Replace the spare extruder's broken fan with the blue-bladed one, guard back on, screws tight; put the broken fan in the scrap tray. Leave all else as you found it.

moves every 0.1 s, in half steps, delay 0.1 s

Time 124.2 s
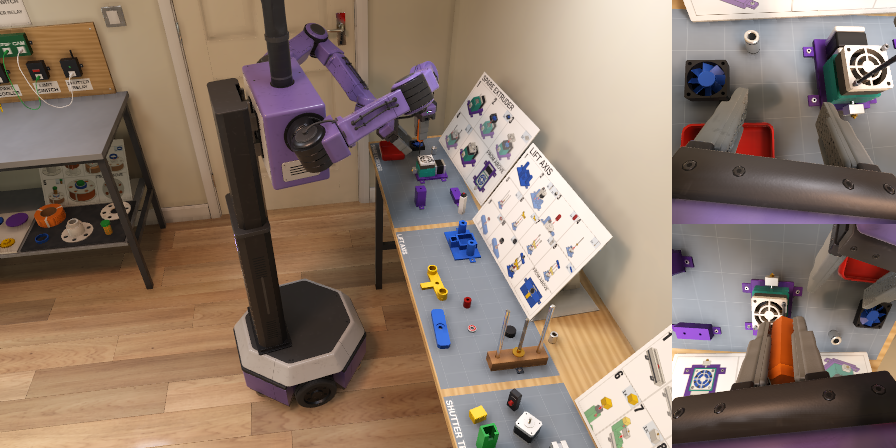C540 R562746647500600499465501594020e543667569 L555767665568573493489500401070e472690729

hold
hold
hold
hold
R499480498
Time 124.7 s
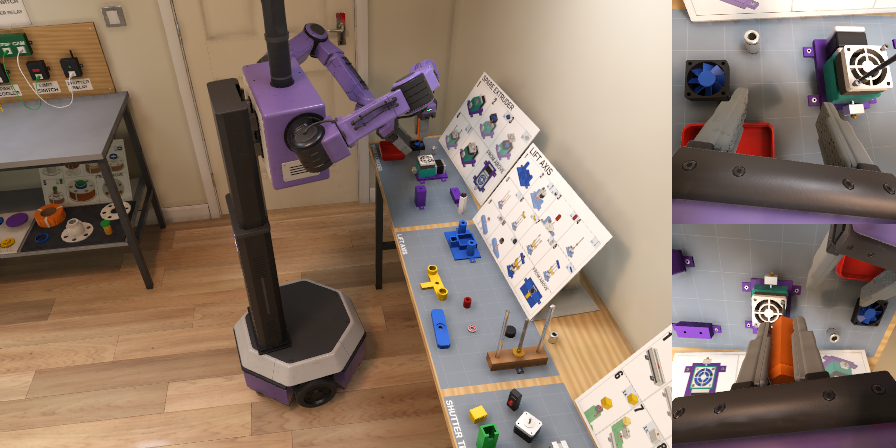C540 R562745647500600500465500594020e543666569 L555767665568573493489500401070e472689729

R500460496501504502500
R502446487500524504500e492468486
R504444475499552510500
R506454458499586514500
R507466448500614521500
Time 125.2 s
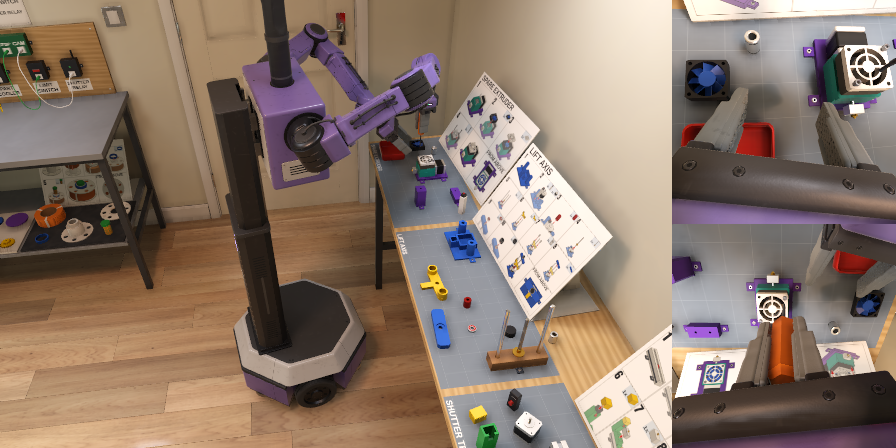C540 R562738645499600500475499597020e542662567 L555767665568573493489500401070e472689729

R510478440503630521500
R510482440507638521500 L502498499500500500496
R512484440510640522500 L503488494
R513484442513640520500e503492391 L508472486
R516484443519642517500e493486385 L517448472501498502500
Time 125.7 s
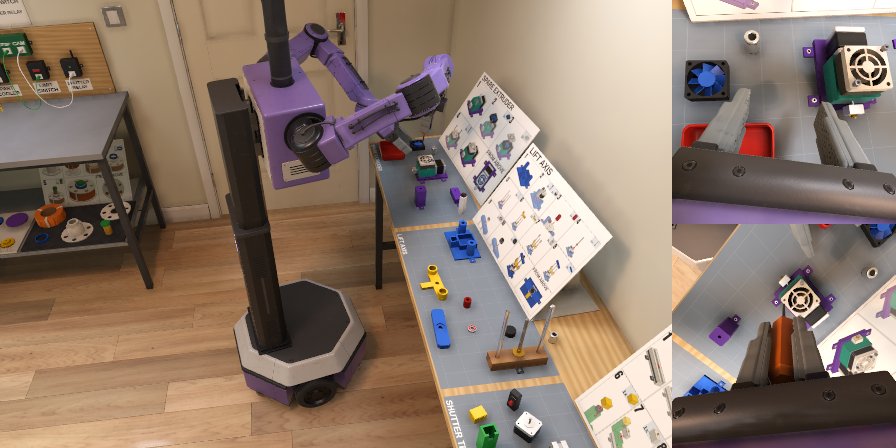C540 R564733635489599509554498584020e544660552 L555767665568573493489500401066e472689729

R520484441520642512500e483482383 L528430457500496504500
R521482440523642508500 L537436438500490512500
R524482436524642505500 L540454425500482521500
R524482436523642501500 L542480415499474528500
R526482435523640496500 L538496412501472531500
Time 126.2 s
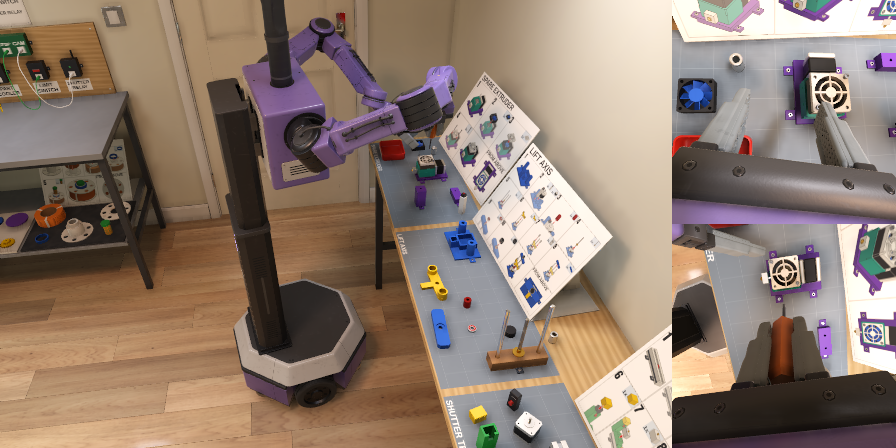C540 R568730623500596530600498505020e542657530 L560756657564576495493499400066e481683723

R525484438520632491500 L532502422499474528500
R523484443517620490500 L521504440501480522500
R519488455513594490500 L512502464499488514500
R512490468510568492500 L505500481499494507500
R507494480505542497500
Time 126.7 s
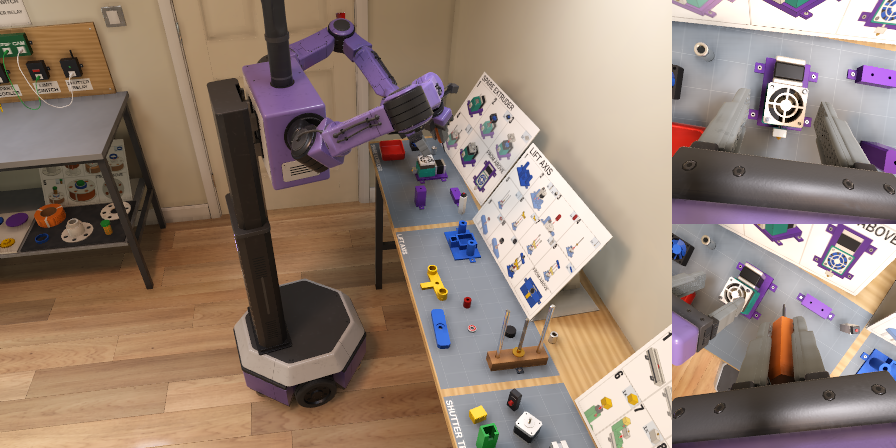C540 R573727612531590529570499428020e534650520 L566756643550586505509500400066e498680708

R503498489503522498500
hold
hold
hold
L500500500
